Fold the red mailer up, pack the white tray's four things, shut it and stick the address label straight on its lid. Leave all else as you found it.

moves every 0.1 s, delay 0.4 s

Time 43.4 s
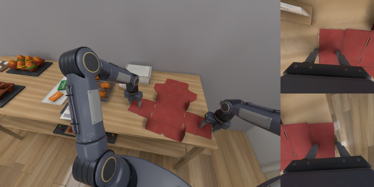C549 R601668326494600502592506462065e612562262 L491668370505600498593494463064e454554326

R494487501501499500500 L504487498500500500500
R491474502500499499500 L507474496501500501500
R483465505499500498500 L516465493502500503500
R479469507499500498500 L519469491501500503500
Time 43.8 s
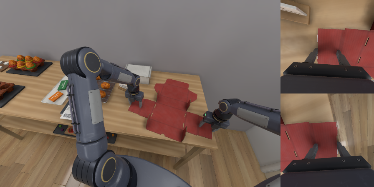C549 R600668327495600502592505462065e612562263 L493668369505600498593495463065e455554326

R497487501501500502500e502498494 L502487499499500498500
R519508492503500507500e517509485 L480508508497500493500
R523527490504500510500 L476526509496500490500
R511533494505500511500 L487533504496500489500
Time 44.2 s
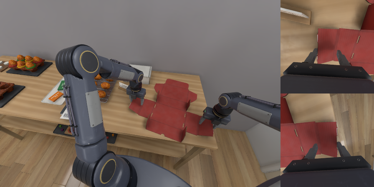C549 R596657328499600500593501462066e608558262 L496657368500600500593500463066e456550321

R498523500505500510500 L501523499497500490500
R490503504504500508500 L510504495497500491500
R487486504504500510500 L511486493496500489500
R487476504505500512500 L510475495495500488500
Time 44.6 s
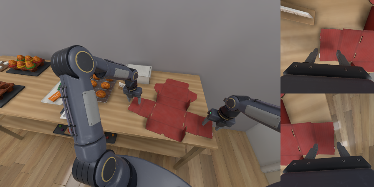C549 R602662326489599504592512463064e612560258 L490662370510599496592489463064e452552322

R484471505 L516471493
R477475507501499502500 L522475490499501498500
R473484510498499496500 L526484489502501504500
R473494510497500492500 L526494489504500508500
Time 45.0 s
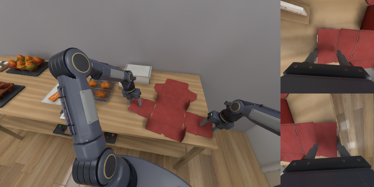C549 R598661327473596511589529464066e618564254 L493661369526596490589472465065e445555324

R475509509496500490500 L524509489504500510500
R479522507496500489500 L520523491504500511500e529505512
R486528505496500491500 L513529494504500510500
R491526502497500493500e494510524 L508527495503500507500
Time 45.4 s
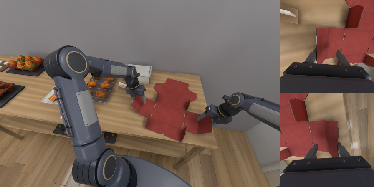C549 R590654330475596510590527464064e614560255 L502654366524597490589474464064e447552321

R493517501499500496500 L506517495502500504500
R492505501500500498500 L507505496
R493494501499500497500 L506494497501500502500
R492486502499500496500 L507486497502500503500
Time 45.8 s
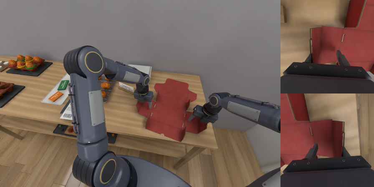C549 R583663333489599504592512463064e608561267 L509663363510599496592489463064e459553324

R489479504498500495500 L511478495503500505500
R485475506498500493500 L515474493503500507500
R479475508497499490500 L520475491504500509500
R479479508497499490500 L520480491505501510500
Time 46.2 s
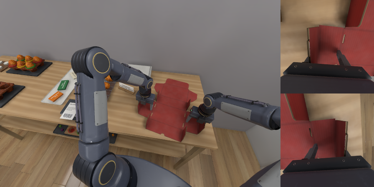C549 R581665334494600502592506462066e606562271 L510665362505600497593494463066e463554325

R497486501499500497500 L503487499502501503500
R520492492502500505500 L481492508498500495500
R537493484504500509500 L462493514496499490500
R543495481505500510500e528498463 L455494516496500489500
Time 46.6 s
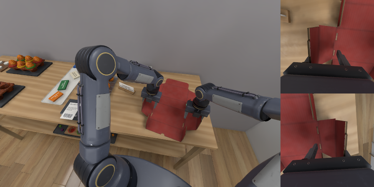C549 R576655336507600497592492463065e598557274 L516655360492600503593508463065e470549320

R545495481504500509500e525500465 L453495517497500491500
R539495480502500506500e517499470 L459495516498500494496
R517492471501500503500 L474488508499501497500
R494488461500500501480 L490480500500503500500
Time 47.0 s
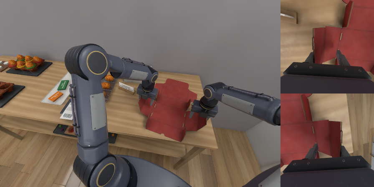C549 R585652332501600500593499463064e600555268 L507651364499600500593501463064e464548318

R480485456 L498476495502509501500
R474486461500500499500 L502477494504515502500
R465489473502500498500 L507481492504518502500
R457493486504500496500 L512485490504518502500
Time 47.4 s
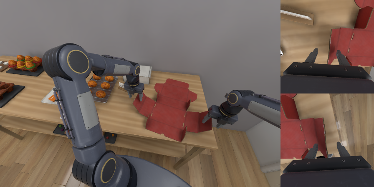C549 R596648319493600503593508463064e605551249 L493647368506600498592493461063e451546315

R454497497506500495500 L516492488503518502500
R451500505507500494500 L519496488504519502500
R453507510507501494500 L520500487504519501500
R458512512507501494500 L520502488504518501500
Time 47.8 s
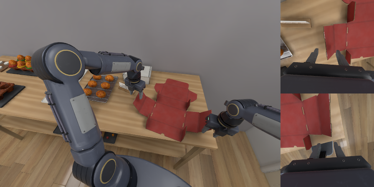C549 R584644308495600505593506463044e599544240 L495639366504600501582498443060e450544311

R475509507 L520502488504518502500
R490503502502500499500 L519502488503517502500
L512500492502511501500
hold
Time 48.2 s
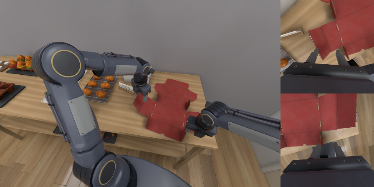C549 R564646311505599515593501463044e593542245 L503638361503600506563503423060e451543309

hold
R500499499
hold
hold
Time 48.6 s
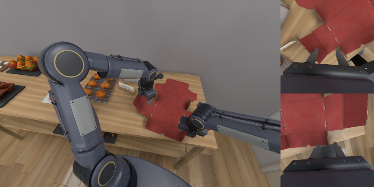C549 R560647312507598518593500463044e591542250 L510639358502600510546508412060e454543310

R501505500505500498478 L501500497501504500500
R502511501510500495500e497500503 L503500496502508500500
R501513501512500495500e495499506 L504500496502510501500
R500513501513500495500e493499508 L505500496502511501500
R501512501513500495500e491499512 L505500496502511501500
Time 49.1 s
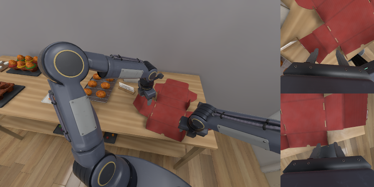C549 R560647312507598518593501463044e592542250 L510639358502600510547507412060e454543310

R501513501512500495500 L504500496502510501500
R500513501508500498500 L504500496502510501500
R500514501503500499478 L504500496502510501500
R500508501 L504500496503510500500
